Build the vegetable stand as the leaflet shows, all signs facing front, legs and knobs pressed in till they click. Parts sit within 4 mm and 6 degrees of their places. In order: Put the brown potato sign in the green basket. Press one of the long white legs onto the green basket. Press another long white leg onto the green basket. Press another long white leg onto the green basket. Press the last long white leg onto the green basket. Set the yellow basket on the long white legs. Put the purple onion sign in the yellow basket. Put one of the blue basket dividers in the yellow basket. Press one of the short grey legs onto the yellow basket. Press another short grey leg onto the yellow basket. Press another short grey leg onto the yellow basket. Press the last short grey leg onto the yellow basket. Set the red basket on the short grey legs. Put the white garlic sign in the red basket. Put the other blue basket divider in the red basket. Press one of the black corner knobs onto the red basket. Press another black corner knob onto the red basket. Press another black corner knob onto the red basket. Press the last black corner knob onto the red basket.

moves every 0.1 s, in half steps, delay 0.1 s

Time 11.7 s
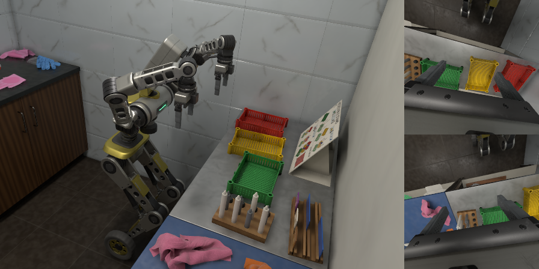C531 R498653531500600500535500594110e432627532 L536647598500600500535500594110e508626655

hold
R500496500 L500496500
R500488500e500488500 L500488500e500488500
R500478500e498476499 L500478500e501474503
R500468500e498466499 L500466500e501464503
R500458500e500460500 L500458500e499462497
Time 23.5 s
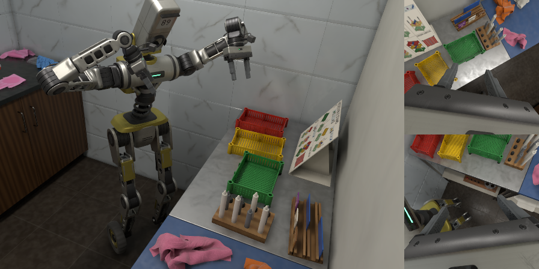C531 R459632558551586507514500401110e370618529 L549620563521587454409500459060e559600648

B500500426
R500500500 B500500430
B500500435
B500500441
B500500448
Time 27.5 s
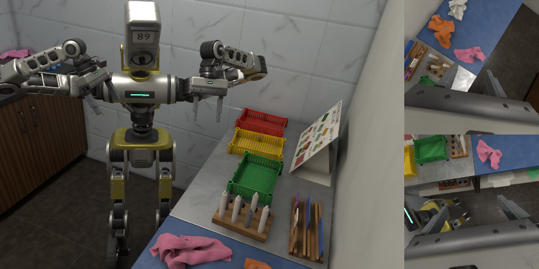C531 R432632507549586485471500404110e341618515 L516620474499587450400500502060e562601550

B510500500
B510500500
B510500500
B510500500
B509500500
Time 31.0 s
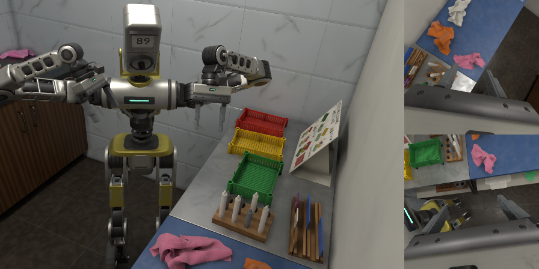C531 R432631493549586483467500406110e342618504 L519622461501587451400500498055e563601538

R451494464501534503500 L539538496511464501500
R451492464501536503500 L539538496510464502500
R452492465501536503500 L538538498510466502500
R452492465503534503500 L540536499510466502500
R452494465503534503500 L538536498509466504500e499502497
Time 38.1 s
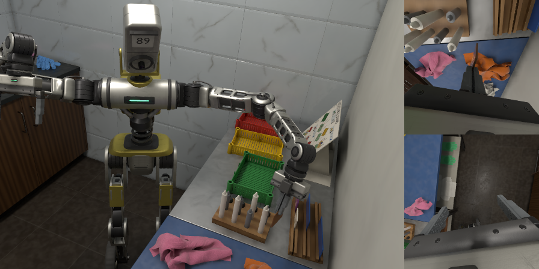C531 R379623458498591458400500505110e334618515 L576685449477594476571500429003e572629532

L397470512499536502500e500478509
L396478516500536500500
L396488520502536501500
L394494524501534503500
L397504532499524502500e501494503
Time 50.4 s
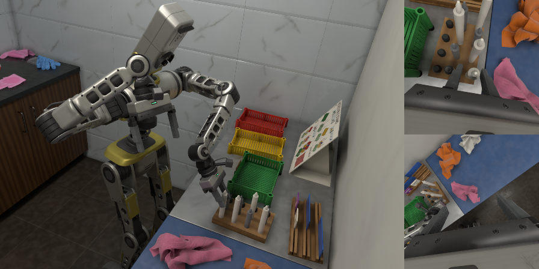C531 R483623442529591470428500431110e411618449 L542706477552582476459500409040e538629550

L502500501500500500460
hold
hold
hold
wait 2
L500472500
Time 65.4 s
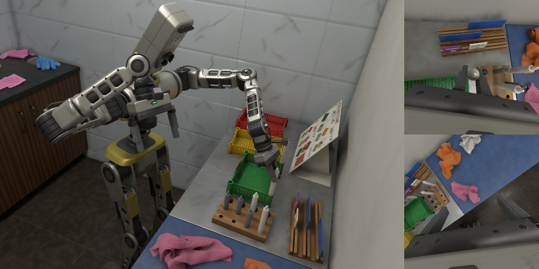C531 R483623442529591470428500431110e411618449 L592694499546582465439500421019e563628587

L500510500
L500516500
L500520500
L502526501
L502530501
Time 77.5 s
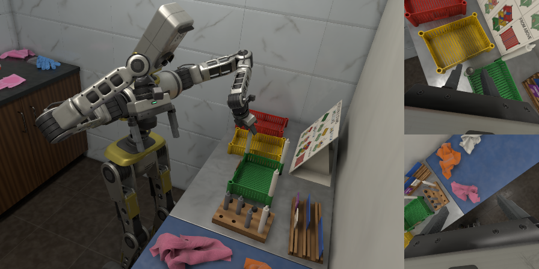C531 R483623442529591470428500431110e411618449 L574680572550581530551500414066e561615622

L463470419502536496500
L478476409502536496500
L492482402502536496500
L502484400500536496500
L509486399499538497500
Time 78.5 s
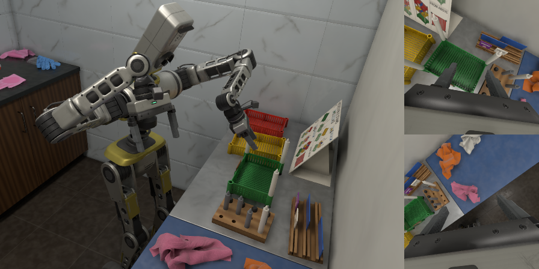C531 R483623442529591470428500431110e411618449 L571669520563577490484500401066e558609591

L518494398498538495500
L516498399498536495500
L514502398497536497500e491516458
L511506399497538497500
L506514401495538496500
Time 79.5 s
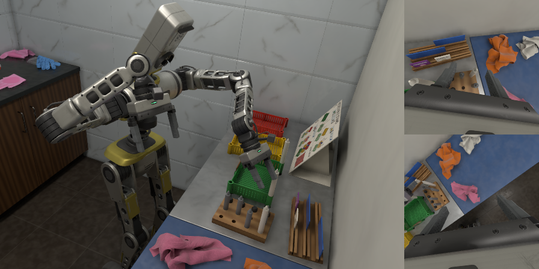C531 R483623442529591470428500431110e411618449 L575677466545572447424500435066e552627566

L500552487498514499500e501526494
L502522496498506499500
hold
hold
hold
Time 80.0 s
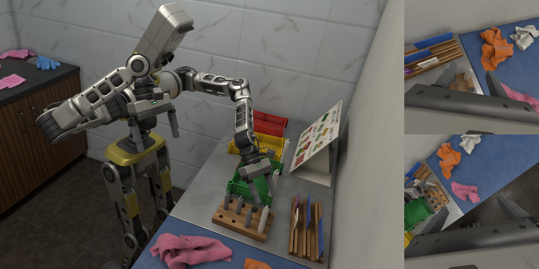C531 R483623442529591470428500431110e411618449 L574686463541571442418500443066e552631565

hold
L505530494500500500474
L509558489
L510566487
L510556487
L507542490
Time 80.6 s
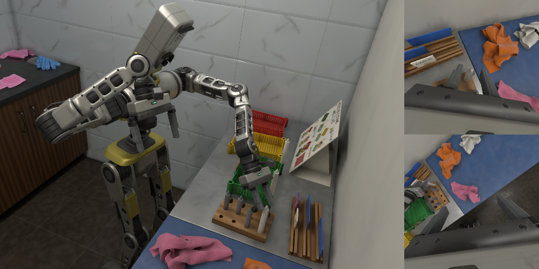C531 R483623442529591470428500431110e411618449 L576697460540571442418500443040e550640561

L505530494
L503516497
hold
L500500500500498500500
L500500500500498500460
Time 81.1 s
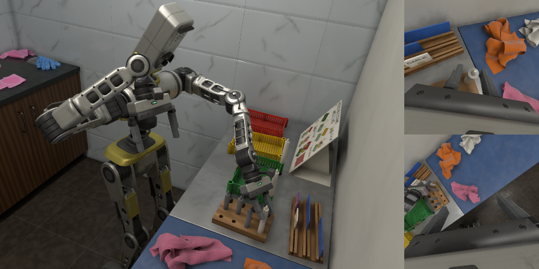C531 R483623442529591470428500431110e411618449 L577703459541571442418500443040e549643560

hold
hold
hold
hold
hold
L500470500
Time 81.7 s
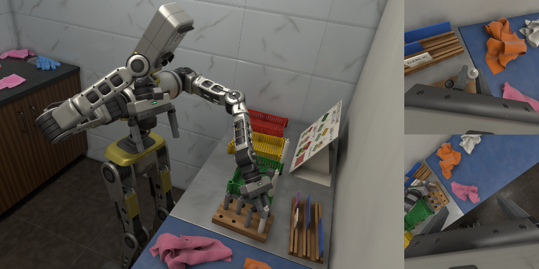C531 R483623442529591470428500431110e411618449 L577703459541571443419500442019e549643560

L498442504
L493422519500496500500e515444520
L486416535500490500500e518432533
L481418555500482500500e518428541
L475430568500478500500
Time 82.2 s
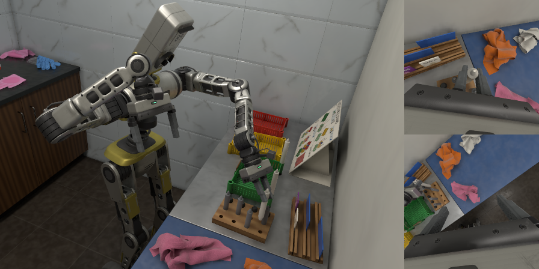C531 R483623442529591470428500431110e411618449 L574683467545570445423500436019e553627567

L469446581502476501500
L463462589502474501500
L460480596500474500500
L459494598500474500500
L458502600502474501500
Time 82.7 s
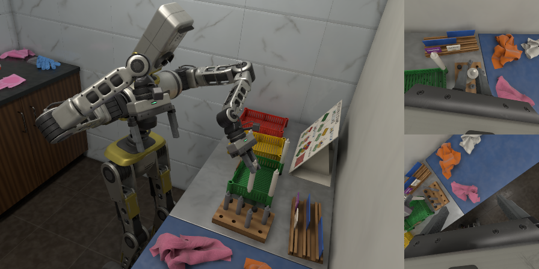C531 R483623442529591470428500431110e411618449 L564674491557570457440500420019e557616580

L457506599502472501500e503478528
L457514597502472501500e501480522
L461524590502476501500e500492513
L473544563502480501500e503510497
L488558532502486501500
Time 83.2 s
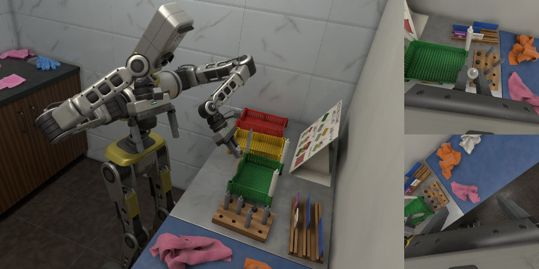C531 R483623442529591470428500431110e411618449 L554679515565571471459500409019e557613585

L496542509500492500500
hold
hold
L499500502
hold
L502504501
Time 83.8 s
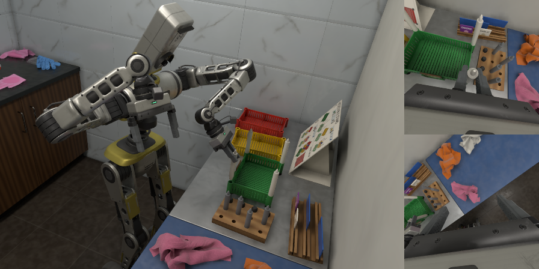C531 R483623442529591470428500431110e411618449 L553684516566571473462500407019e558616582

L503510499502500501500
L503512499
L502512501
L502510501
L500510500
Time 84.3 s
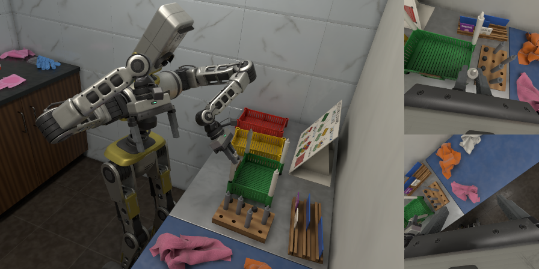C531 R483623442529591470428500431110e411618449 L554687516565571474462501407019e558617582

L500512500
L500512500
L500510500
L500510500
L500512500
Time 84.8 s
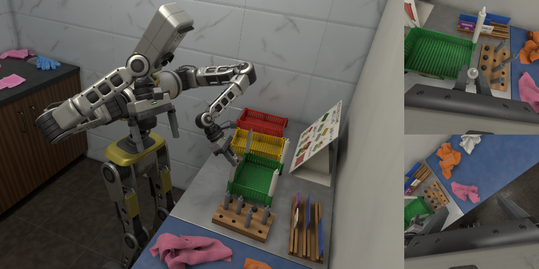C531 R483623442529591470428500431110e411618449 L554690516565571474462500407019e558619581

L500512500
L500512500
L500510500
L499516502
L499520502
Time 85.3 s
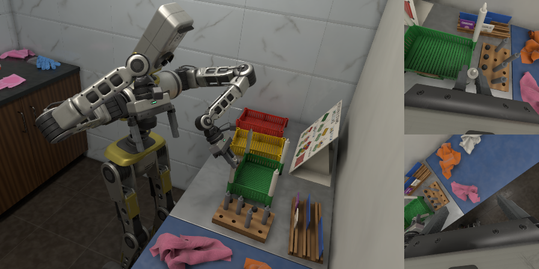C531 R483623442529591470428500431110e411618449 L554692516566571474462500407019e558620580

L500526500
L502530501
L503502499502500501500
L502500501501500503500
hold
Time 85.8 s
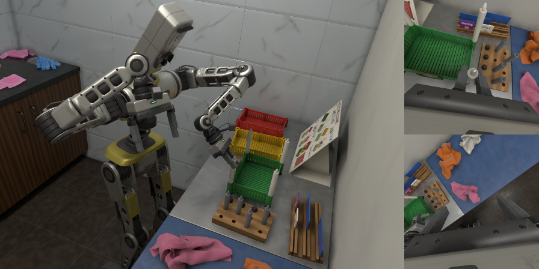C531 R483624442529591470428500431110e411618449 L554692516566570473463500407019e558621580

hold
hold
L500500500502500501500
hold
L502500501502500501521
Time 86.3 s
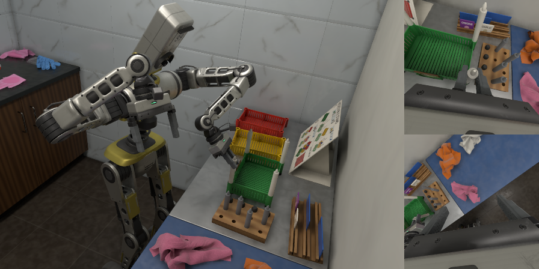C531 R483623442529591470428500431110e411618449 L554692516566570473462500407019e558621580

L501500503
hold
hold
hold
L500478500
L500450500501500503500
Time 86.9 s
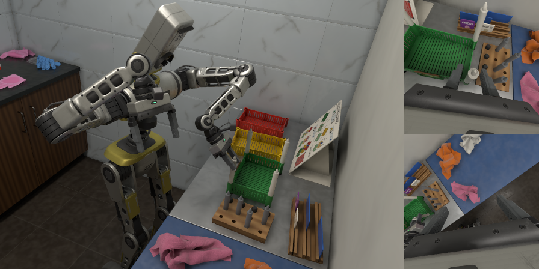C531 R483623442529591470428500431110e411618449 L554691516565571474462501407040e558619581

L515438511504500511500
L535440525509498519516
L556460541510498527500
L572482553511498529500
L580500561513498530500
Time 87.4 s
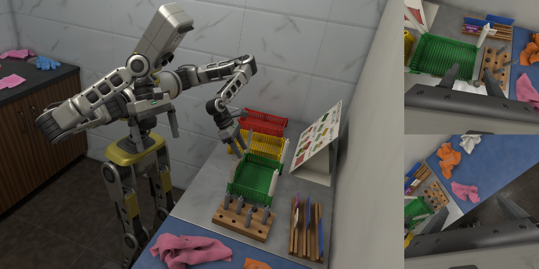C531 R483623442529591470428500431110e411618449 L561678521555580479463501407056e561614596

L575510566513498530500
L569522571513498530500
L565528574513498530500e502524563
L560536576511496529500e500524553
L554538578511496529500e500528544
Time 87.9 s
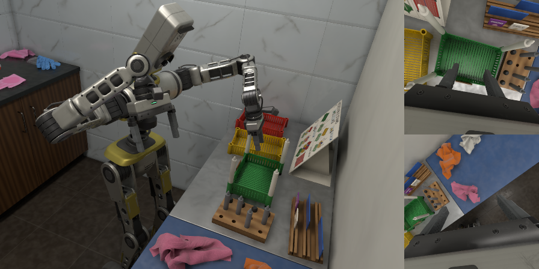C531 R483623442529591470428500431110e411618449 L582683542527596490466500406056e563622621

L546542583513498530500e498530543
L539542588511498529500e497524536
L528538592511498529500e495522535
L516536595510498531500
L506538597510498531500
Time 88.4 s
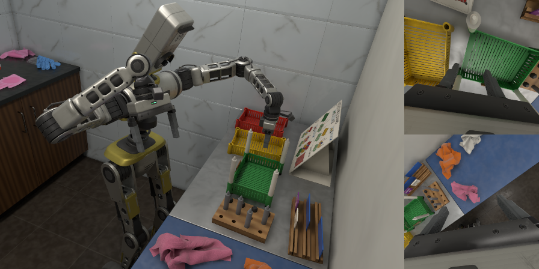C531 R483623442529591470428500431110e411618449 L593694567498600500468500405056e562630632

L500540597511498529500
L497548569509498524500
L496558533508498517500
L497542512505500509500
L499516502
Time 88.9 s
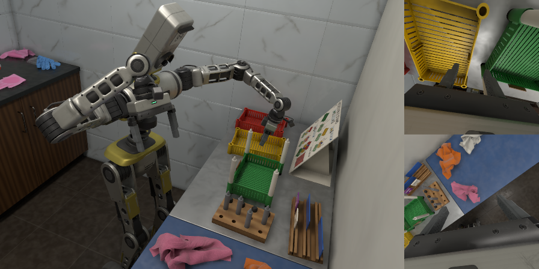C531 R483623442529591470428500431110e411618449 L592707585475597508470500405056e562636635

hold
hold
L500534500501500498474e504504491
L499566502
L498574504500498500500
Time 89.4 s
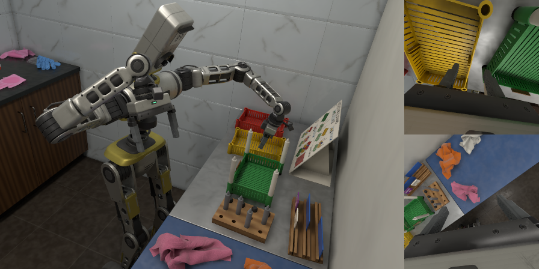C531 R483623442529591470428500431110e411618449 L592713585476597508470500405041e562638633

L499566502500498500500
L498550499
L500534500
L500518500
hold
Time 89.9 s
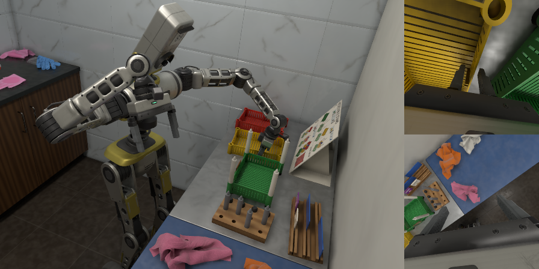C531 R483623442529591470428500431110e411618449 L592727585475597508470500404030e563643630

hold
L500500500500500500470
hold
hold
hold
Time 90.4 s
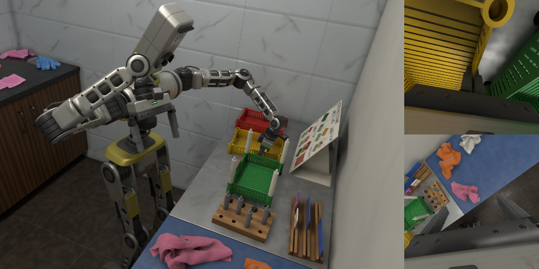C531 R483623442529591470428500431110e411618449 L592727585475597508470500404003e563643630

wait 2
L500472500
Re500500500 L500442500e496472514
L498416499e494466517
L494404499e490464522
L493402497502494501500
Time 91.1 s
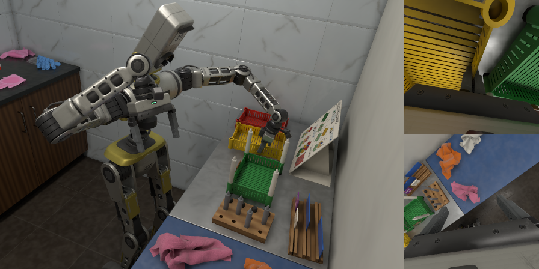C531 R483623442529591470428500431110e411618449 L591713585476597507470500404003e562636635

L493404497502488501500
L494412495500480500500
L494420495500470500500
L494424495502466501500e491474511
L494424493502466501500
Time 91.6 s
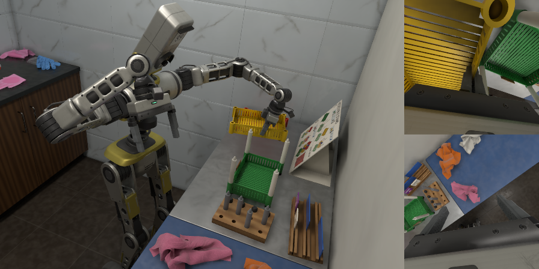C531 R483623442529591470428500431110e411618449 L590691584475597503486500401003e559631639

L493424490502466501500
L495426487502466501500
L496428480500466500500
L497430472500466500500
L499434460500464500500e501466478
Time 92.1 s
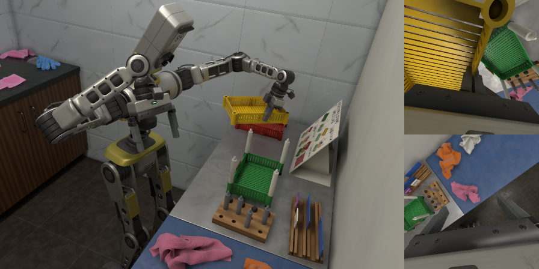C531 R483623442529591470428500431110e411618449 L588669580475597494523500403003e558624639

L499444449502466501500e504464467
L502462437502466501500
L507480428500466500500
L508494425500466500500
L510504425499466502500
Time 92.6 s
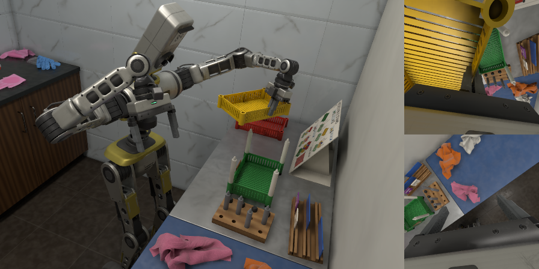C531 R483623442529591470428500431110e411618449 L589658563479597486555500416003e560617628

L516508426499466502500
L523512427502466501500
L529516432502466501500e508496435
L537520438500464500500e503498440
L545526446500464500500e503506440
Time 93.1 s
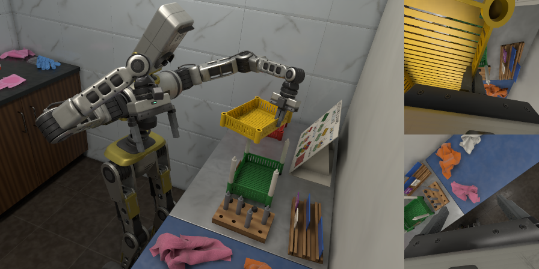C531 R483623442529591470428500431110e411618449 L595661545483597480577501436003e562617614

L545534455500468500500
L531548470500474500500
L515554487500480500500
L504536500500488500500
hold
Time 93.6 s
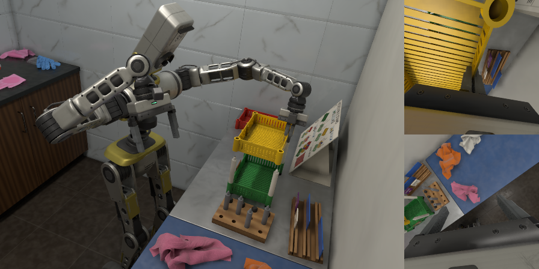C531 R483623442529591470428500431110e411618449 L604672534490597476592500461003e564621604

hold
hold
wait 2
L498500499
L497504497500502504500
L495508496
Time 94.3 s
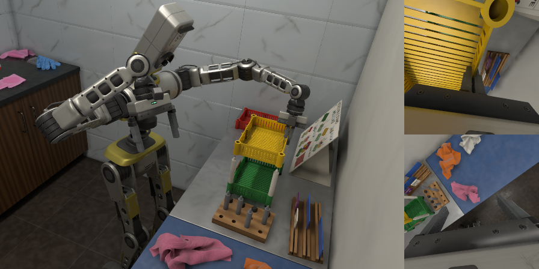C531 R483623442529591470428500431110e411618449 L604674535491597476593500462003e564622604

L497510497
L498510499
L499510502
L499510502
L500510500
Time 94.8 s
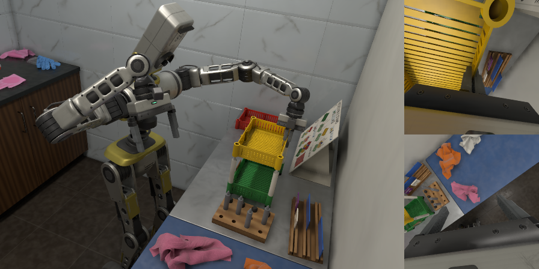C531 R483623442529591470428500431110e411618449 L604677534489597476592501462003e565624604

L500510500
L498510499
L497510501
L499510502
L500510500
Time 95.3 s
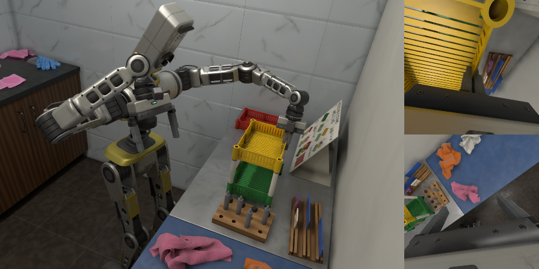C531 R483623442529591470428500431110e411618449 L603680534489597476592501462003e565625604

L500510500e498498499
L498510499
L498512499
hold
L500500500
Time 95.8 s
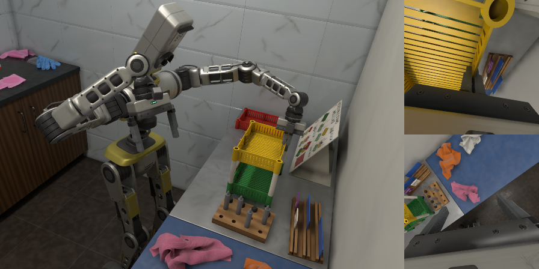C531 R483623442529591470428500431110e411618449 L604681534490597476592500462003e565624604

hold
hold
hold
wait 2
L498502499500500500527
hold
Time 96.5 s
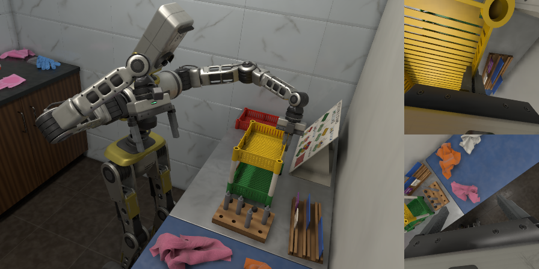C531 R483623442529591470428500431110e411618449 L604681534490597476592500462011e565625604

hold
hold
L500484500
L500458500
L499440502501508498500
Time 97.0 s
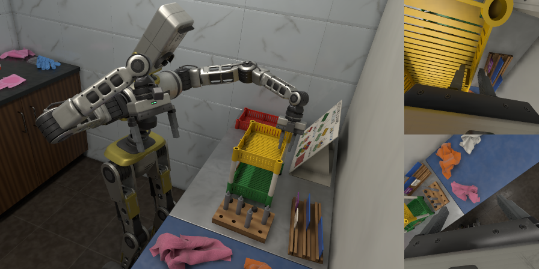C531 R483623442529591470428500431110e411618449 L604677534490597476592501462030e565623604

L498438504506518496500
L498446510510526493500
L492454516512530492500
L490458526512532492500e490470498
L488460530510534492500
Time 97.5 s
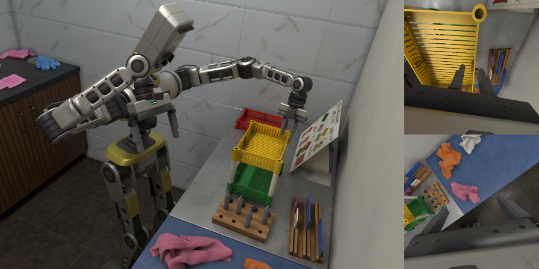C531 R483623442529591470428500431110e411618449 L602664537490599486582500443030e563618601

L485464533510534492500
L482468534511532490500
L482468534509532489500
L482468534509534489500
L481470535509534489500
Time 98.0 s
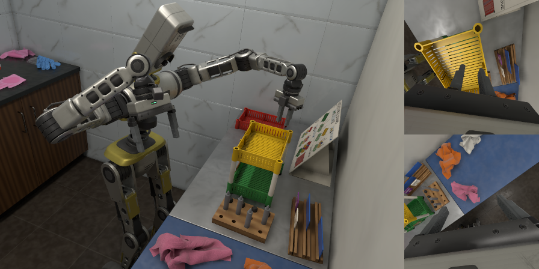C531 R483623442529591470428500431110e411618449 L597653547498600499557500418030e560610608

L481472535508532488500e490478537
L481472535505532489500
L482470534505532489500
L482470534506532487500
L482472534504532486500
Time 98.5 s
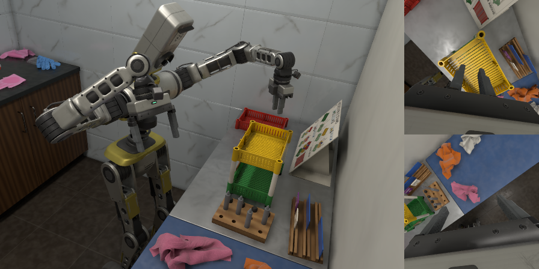C531 R483623442529591470428500431110e411618449 L592645557511599503529500404030e557606619

L482472534502532486500
L481470531502532486500
L481468531501532487500
L483470532501534487500e484498545
L483470532500534487500
